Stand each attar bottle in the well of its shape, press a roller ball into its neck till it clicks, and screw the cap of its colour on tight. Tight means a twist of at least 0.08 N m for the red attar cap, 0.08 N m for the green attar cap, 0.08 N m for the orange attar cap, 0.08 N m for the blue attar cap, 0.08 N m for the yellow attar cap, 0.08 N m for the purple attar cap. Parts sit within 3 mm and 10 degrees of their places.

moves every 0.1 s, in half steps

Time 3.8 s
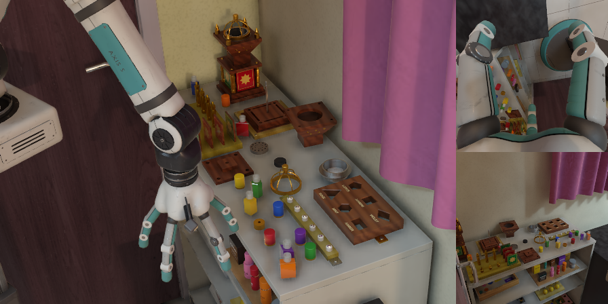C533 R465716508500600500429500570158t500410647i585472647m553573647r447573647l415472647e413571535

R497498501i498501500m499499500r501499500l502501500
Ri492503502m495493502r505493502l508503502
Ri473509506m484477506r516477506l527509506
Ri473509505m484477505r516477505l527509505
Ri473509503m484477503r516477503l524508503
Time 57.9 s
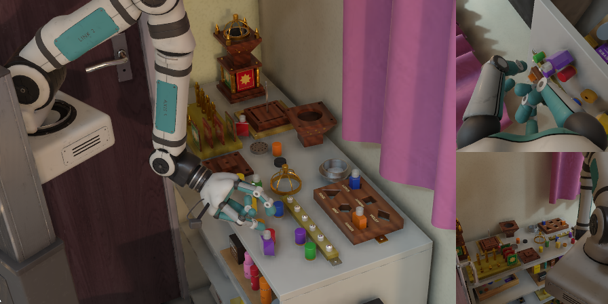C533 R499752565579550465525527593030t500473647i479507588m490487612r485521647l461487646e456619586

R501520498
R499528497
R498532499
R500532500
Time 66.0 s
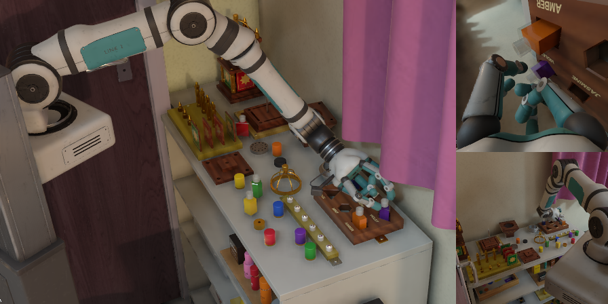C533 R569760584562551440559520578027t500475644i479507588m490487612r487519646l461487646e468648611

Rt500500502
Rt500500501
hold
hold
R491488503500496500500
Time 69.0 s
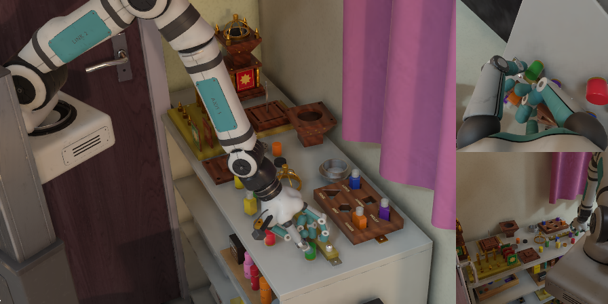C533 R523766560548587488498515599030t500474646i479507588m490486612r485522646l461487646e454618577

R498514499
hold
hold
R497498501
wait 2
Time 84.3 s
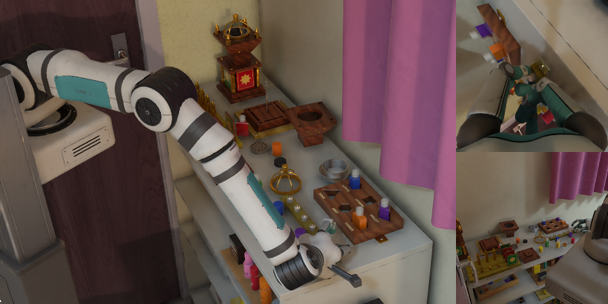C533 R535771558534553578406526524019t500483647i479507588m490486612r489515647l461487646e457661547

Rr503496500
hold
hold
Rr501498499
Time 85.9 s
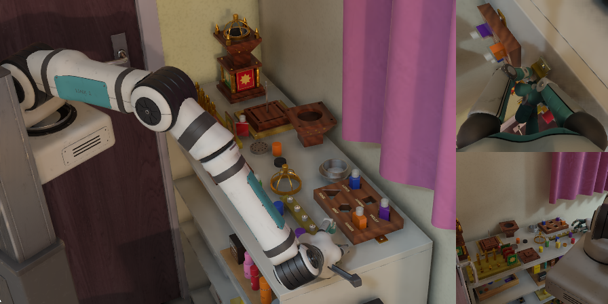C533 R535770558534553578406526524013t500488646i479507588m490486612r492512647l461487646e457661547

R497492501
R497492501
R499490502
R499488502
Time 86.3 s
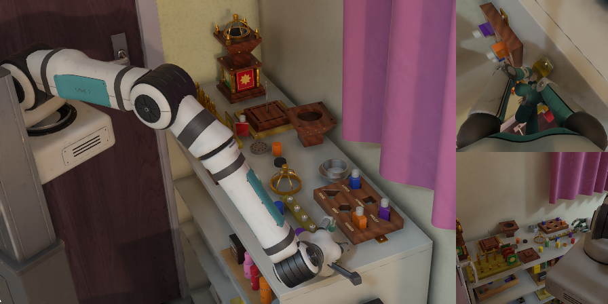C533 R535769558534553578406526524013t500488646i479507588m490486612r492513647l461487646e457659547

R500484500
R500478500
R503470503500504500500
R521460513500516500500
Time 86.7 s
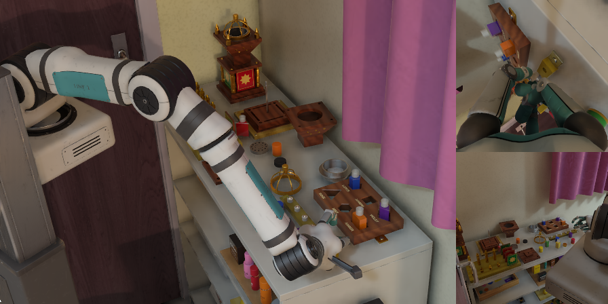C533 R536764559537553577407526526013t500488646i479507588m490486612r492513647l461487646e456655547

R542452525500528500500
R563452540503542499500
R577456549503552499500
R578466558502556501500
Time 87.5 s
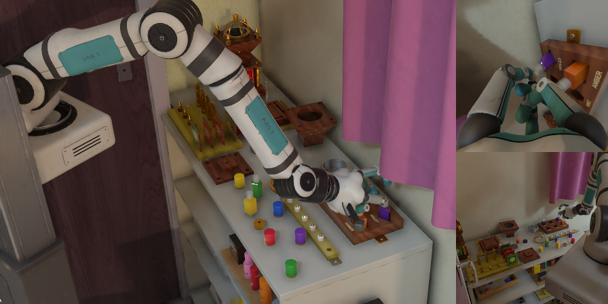C533 R566752580577553536445525580013t500488646i479507588m490486612r492513647l461487646e462636571

R525504527496520501500
R511500510
hold
hold
R497498501
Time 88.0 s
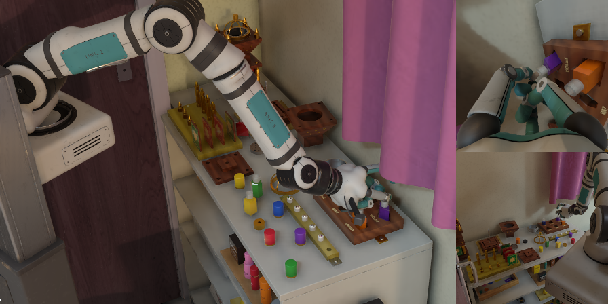C533 R568753582579553531450526582013t500488646i479507588m490486612r492513647l461487646e463636576

hold
R499498502502500501500
R500496500506500500500
R498498499510500501500
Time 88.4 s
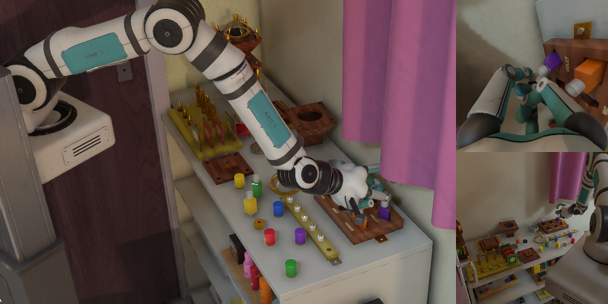C533 R569753582579553532450525583013t500488646i479507588m490486612r492513647l461487646e463636576

R498500499511500504500
R498500499509500503500
R498500499
R497504501503500499500
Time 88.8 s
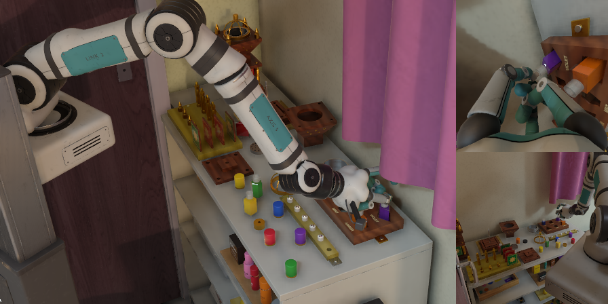C533 R569754582578552535449518584013t500488646i479507588m490486612r492513647l461487646e463637575

R497506501
R497506501
R498502499
R497500501
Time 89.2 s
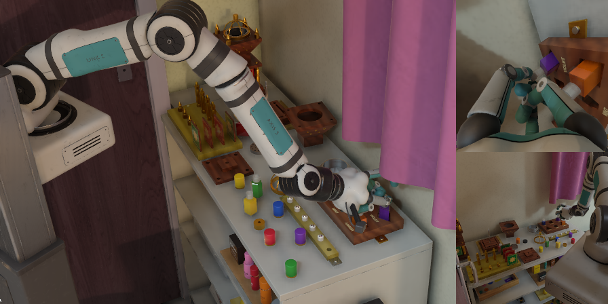C533 R569755582578552536450518585013t500488646i479507588m490486612r492513647l461487646e464639574

hold
hold
hold
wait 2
R496496499
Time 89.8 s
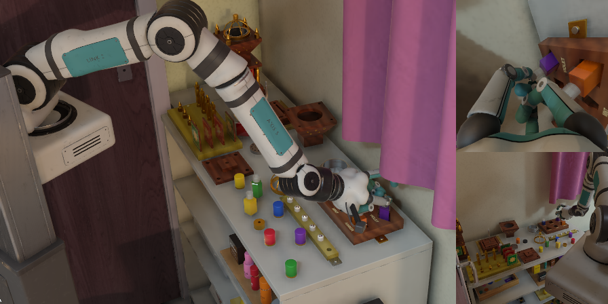C533 R569756582578552536450518584013t500488646i479507588m490486612r492513647l461487646e464639574

hold
hold
hold
Rt500493499r497504500
hold
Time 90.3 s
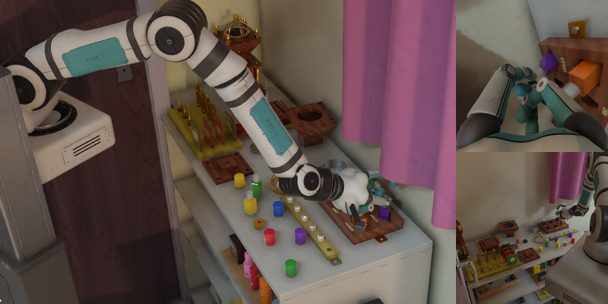C533 R569755582578552536450518584014t500487646i479507588m490486612r492513647l461487646e464639574

Rt500493500r497504500
Rt500491500r497504500
Rt500490501r497504500
Rr497504500
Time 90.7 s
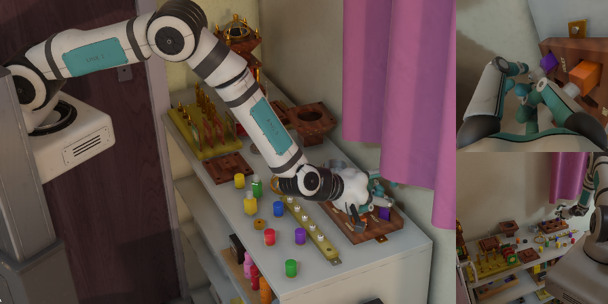C533 R569755582578552536450518584026t500475645i479507588m490486612r488518647l461487646e464639574

Rt500496501r497504499
Rr496504500
hold
hold
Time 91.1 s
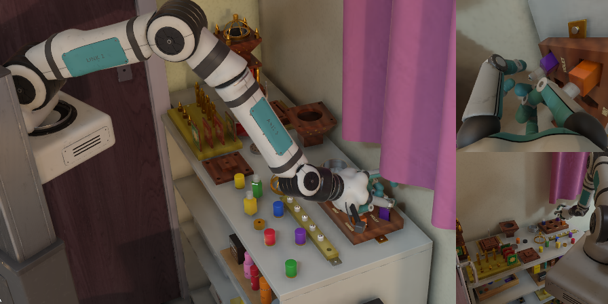C533 R569755582578552536450518584032t500472646i479507588m490486612r484522647l461487646e464639574

R495492503496500501500
R492484510494500500500
R487480519491500501500
R485484525487500502500
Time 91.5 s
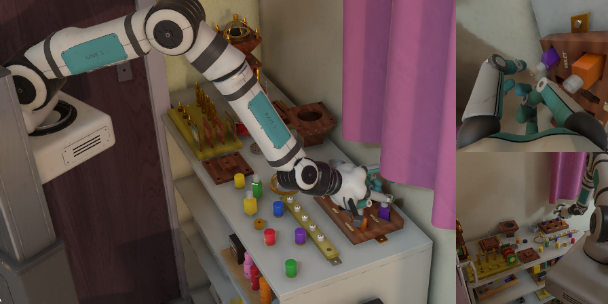C533 R568753584578554533449521584033t500472646i479507588m490486612r483523647l461487646e463635576

R485490525489500501500
R487498519494500500500
R493504508
R497506503
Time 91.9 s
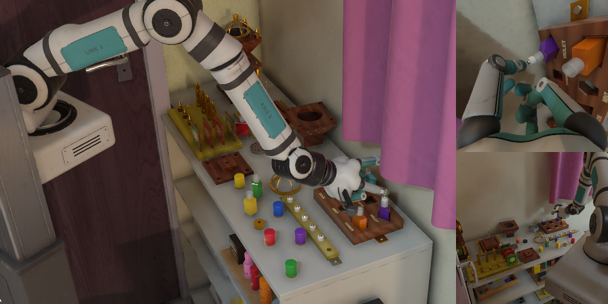C533 R566753588577556530449526582033t500472646i479507588m490486612r483523647l461487646e462633580

R497510501
R496514501
R496516499
R496520501t500502500
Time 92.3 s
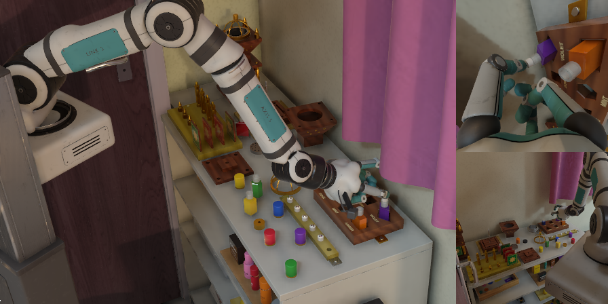C533 R566755588578555530450526582033t500471646i479507588m490486612r483523647l461487646e463634580

R496524501t500503500
R496526501t500504500
hold
Rt500503500
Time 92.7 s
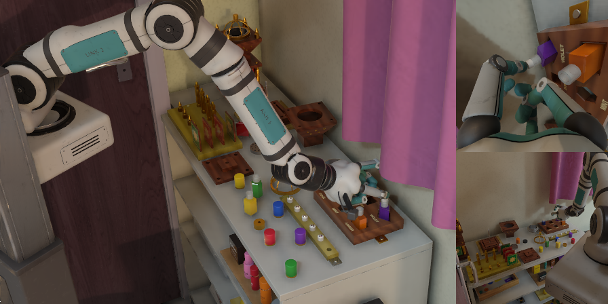C533 R566755588579554530450528582032t500473646i479507588m490486612r483523647l461487646e464635580

hold
Rt500502500
R493524502t500501500
R493514502
R493502502t500500501
R493490502
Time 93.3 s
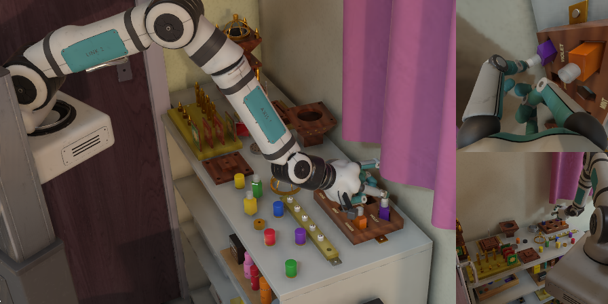C533 R566755588578555530450527582032t500472646i479507588m490486612r483523647l461487646e463634580

R490480499503500503500t500501500
R475484492503496497500t500501499
R456496485503492491500t500499499
R432502475503488491500t500498500
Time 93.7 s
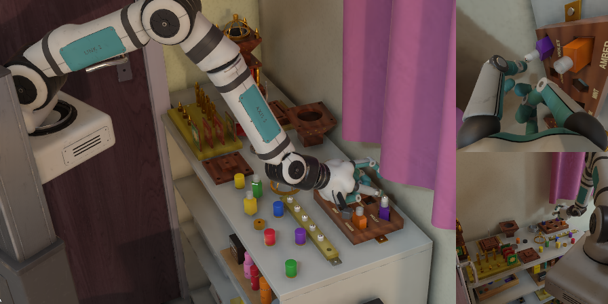C533 R561753587578553533448527581032t500473646i479507588m490486612r483523647l461487646e462632577

R414502467503484492500t500498501
R404506464501480496500
R404512464501478498500
R404518464502478501500
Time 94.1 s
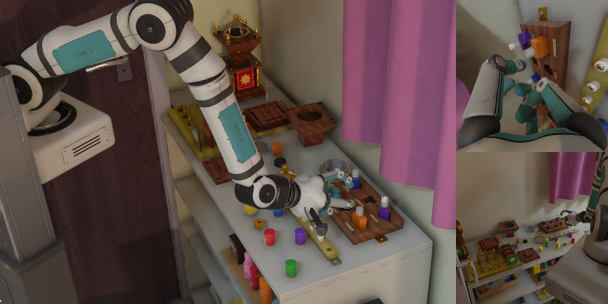C533 R542755579575550543439528574033t500471647i479507588m490486612r483523647l461487646e457630566

R406522465502478501500
R414524467502480501500
R423522472501482503500
R446516480499486502500
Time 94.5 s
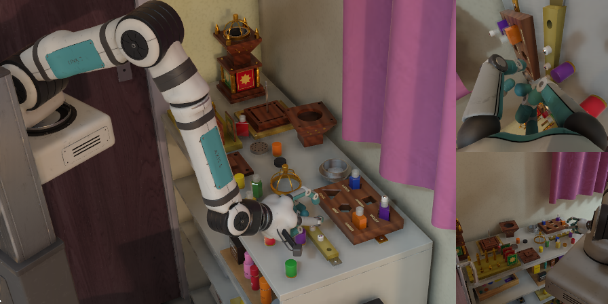C533 R523760573568550554428527564033t500471647i479507588m490486612r483523647l461487646e453632555

R466508487500492500500
R484504497500496500500
R494500500
hold
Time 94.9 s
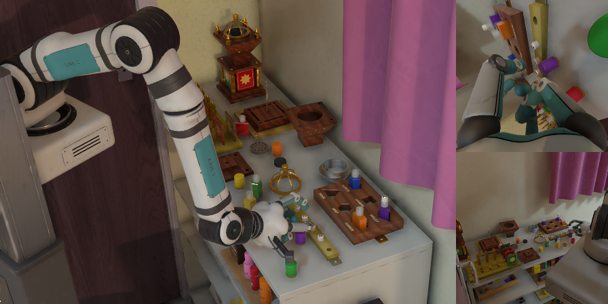C533 R518761571565550557426527561033t500471647i479507588m490486612r483523647l461487646e451633552

hold
hold
hold
R499500502
R501500503
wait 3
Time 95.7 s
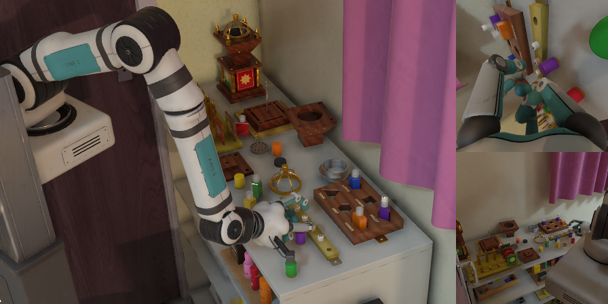C533 R519761571565550557426527561033t500471647i479507588m490486612r483523647l461487646e452633552

R498504499
R498510499
R497520501
R497528501
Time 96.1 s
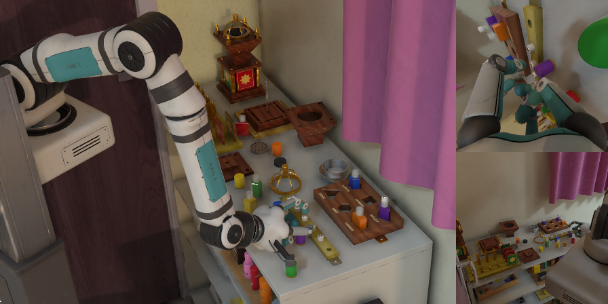C533 R519765571565550557426527561033t500471647i479507588m490486612r483523647l461487646e452635551

R497532501
R498530499
R498524499
R497514501
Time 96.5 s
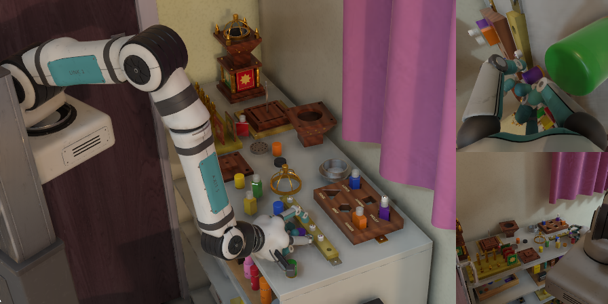C533 R519771571565550557426527561033t500471647i479507588m490486612r483523647l461487646e454641550

hold
R499500502
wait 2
Rt500509500r503496501
hold
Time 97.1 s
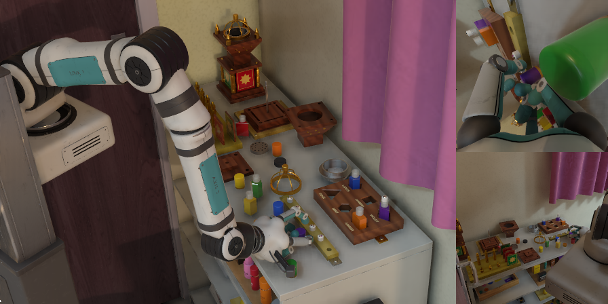C533 R519771571565550557426527561032t500473647i479507588m490486612r484523647l461487646e454642550

Rr503496500
Rr503496499
hold
hold
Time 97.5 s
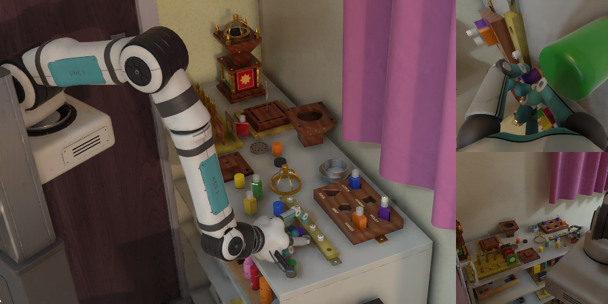C533 R519771571565550557426527561023t500480647i479507588m490486612r487518647l461487646e454642550

Rt500500499r502497499
Rt500501498r503496499
Rt500503497r503495498
Rt500504497r503495498
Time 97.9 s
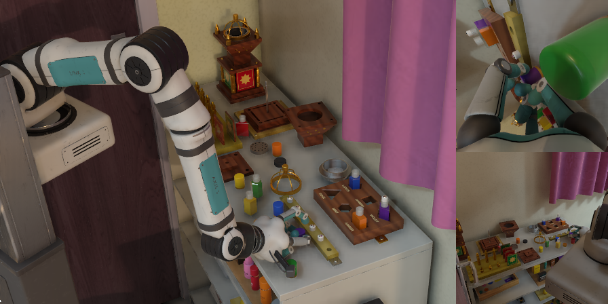C533 R519771571565550557426527561022t500479646i479507588m490486612r488516647l461487646e454642550

Rt500505497
Rt500506498r502495497
Rt500506500
R498496499
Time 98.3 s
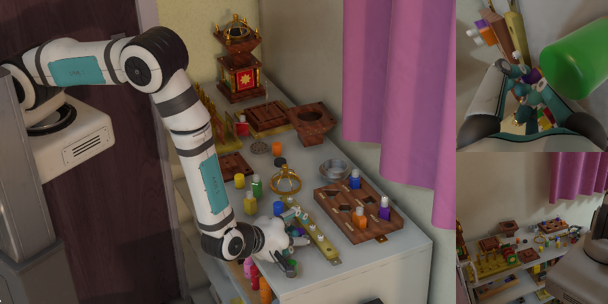C533 R519771571565550557426527561021t500481645i479507588m490486612r488517647l461487646e454642550

R498492499
R500486500
R499480502
R499476502
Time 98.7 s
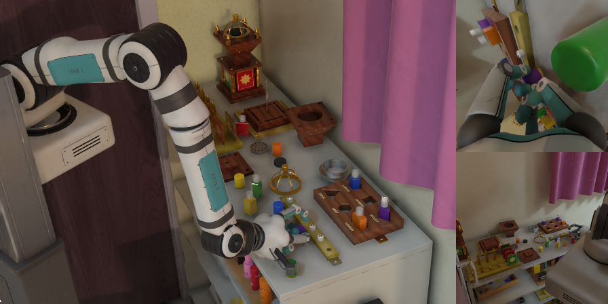C533 R519769571565550557426527561021t500482647i479507588m490486612r487518647l461487646e454640550

R505470504502498501500
R525460506503494497500
R550450508504490493500
R572448511507484492500
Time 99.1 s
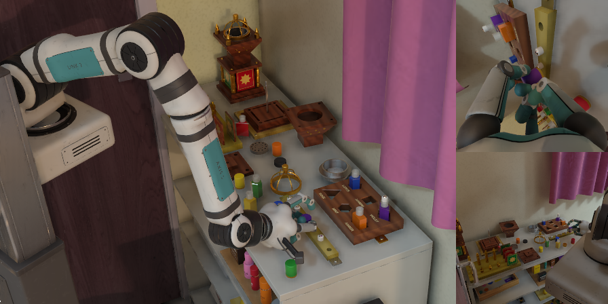C533 R524761572564547560424527559021t500482647i479507588m490486612r487518647l461487646e453636553

R586452514509480491500
R592460516510480489500
R594464515510480489500
R596474517509480491500
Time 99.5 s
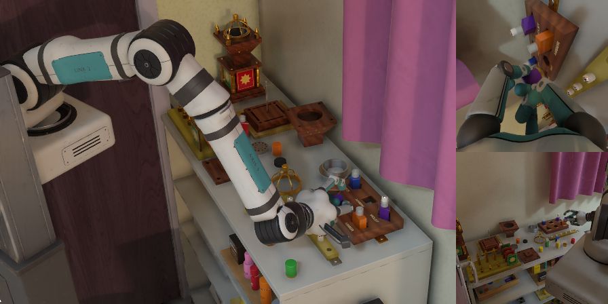C533 R544751575557538573418529549021t500482647i479507588m490486612r487518647l461487646e458643556

R596482517508482494500
R589488517503484499500
R581492516497488501500
R560494516495492503500
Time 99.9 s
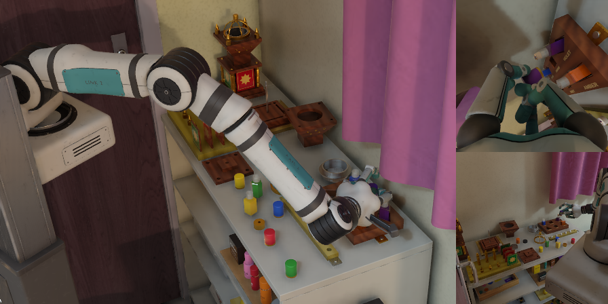C533 R562749579548535580413529539021t500482647i479507588m490486612r487518647l461487646e464659560

R537496510494496504500
R516494503
R504496499498500499500
hold
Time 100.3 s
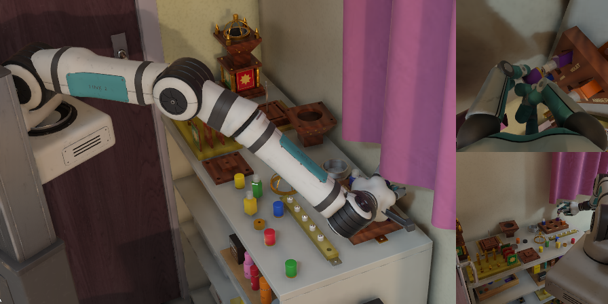C533 R569749581544539581411528535021t500482647i479507588m490486612r487518647l461487646e465664562

hold
hold
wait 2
R496496499
hold
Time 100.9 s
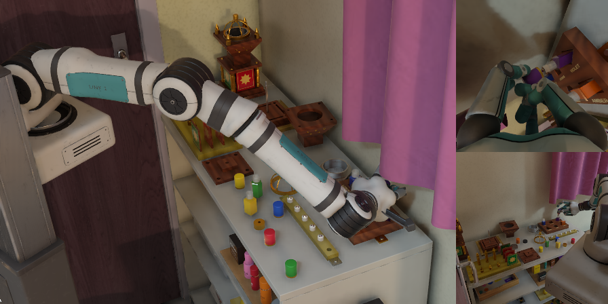C533 R569749580544539581411528535021t500482647i479507588m490486612r487518647l461487646e465664561

hold
hold
R497498501497500501500
R497498501494500500500
R499500502492500499500
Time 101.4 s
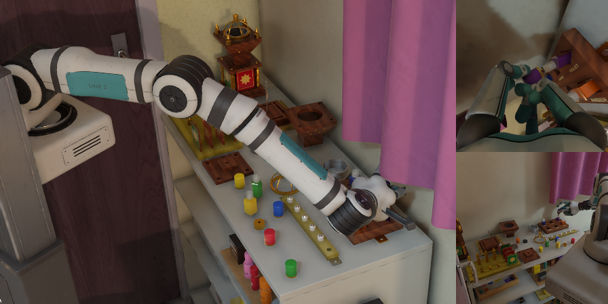C533 R569749581544542579411529534021t500482647i479507588m490486612r487518647l461487646e465663562

R499502502491500501500
R499506502491500503500
R499506502493500502500
R499508502495500503500
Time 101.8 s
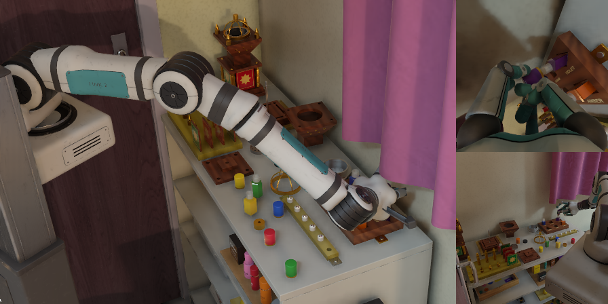C533 R570751581544547577410530533021t500482647i479507588m490486612r487518647l461487646e465662563

R499510502494500504500
R499508502495500503500
R499506504496500501500
hold
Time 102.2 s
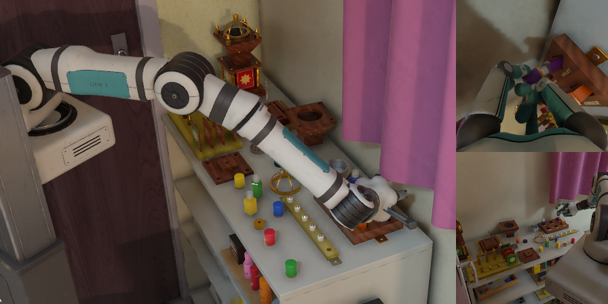C533 R570753581543550575410529532021t500482647i479507588m490486612r487518647l461487646e465662564

R496500501
R494498498
R495498496
hold
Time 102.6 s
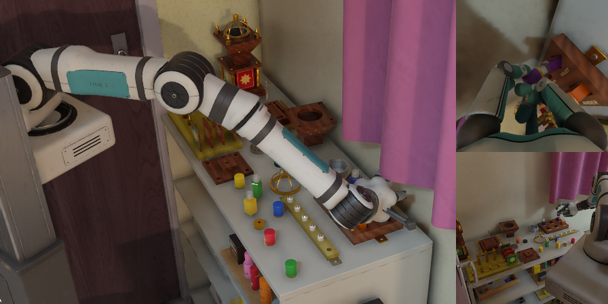C533 R569753581543550575410529532021t500482647i479507588m490486612r487518647l461487646e465662563

R499498497
hold
R499498502
R497500501
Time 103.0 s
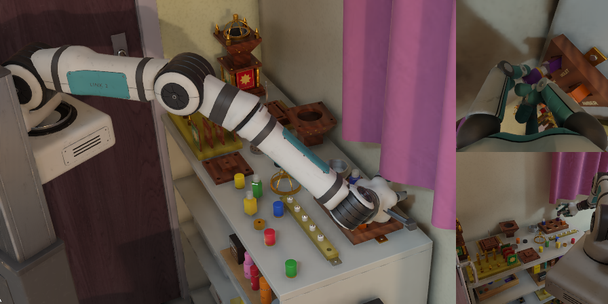C533 R570754581543550575410529532021t500482647i479507588m490486612r487518647l461487646e465663563

R497504501
R496504501
R496502501
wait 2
Rt500504499r503496500
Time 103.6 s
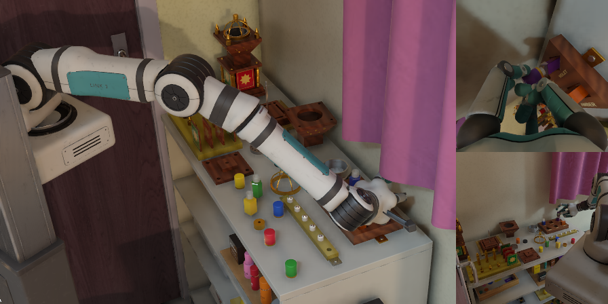C533 R570755581543550575410529532022t500482647i479507588m490486612r487518647l461487646e465663563

Rt500506499
R497498501t500508498r503496500
Rt500510496r503495499
Rt500511495r504493498
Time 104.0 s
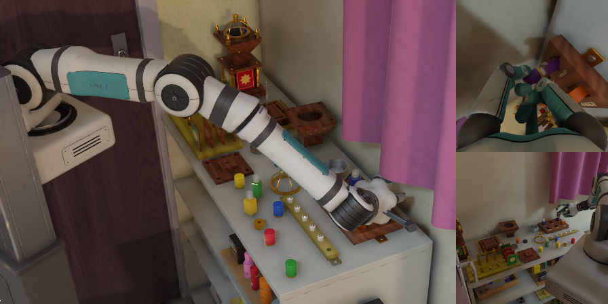C533 R570754581543550575410529532021t500484647i479507588m490486612r486519650l461487646e465663563

Rt500510494
hold
hold
hold
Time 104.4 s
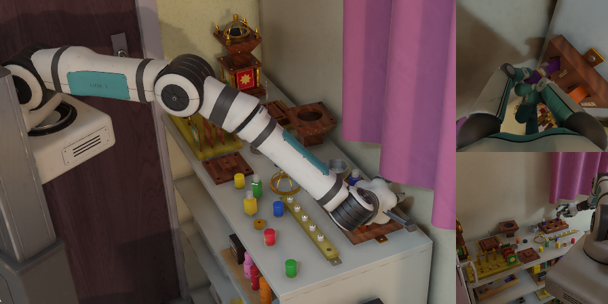C533 R570754581543550575410529532020t500488645i479507588m490486612r485521651l461487646e465663563

R497500503499510502500
R495500503497520503500
R494498504492530504500
R494498506492536506500
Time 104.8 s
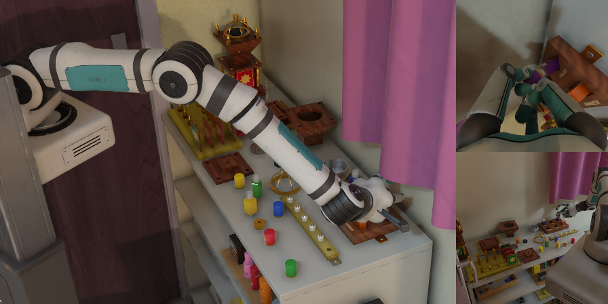C533 R570754581552553568414529543020t500488645i479507588m490486612r485521651l461487646e465654565

R492498506492540506500
R494498506494542506500
R494500506496544507500
R496500507497544503500
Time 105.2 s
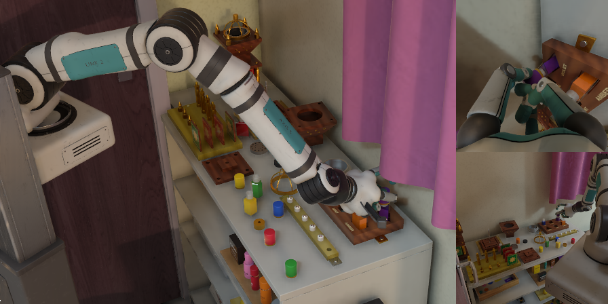C533 R569754581567558547430527566020t500488645i479507588m490486612r485521651l461487646e464641571

R496500507497544501500
R495500509499544502500
R493500508500542500500
R494500506499540497500
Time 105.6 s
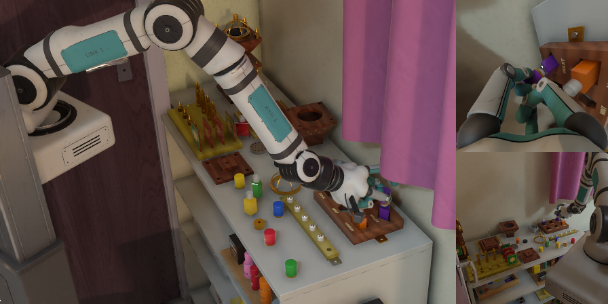C533 R569754582577559526451527583020t500488645i479507588m490486612r485520651l461487646e463634579

R496500507499540496500
R497502508500540494500
R497502508500540494500
R497502508500538494500
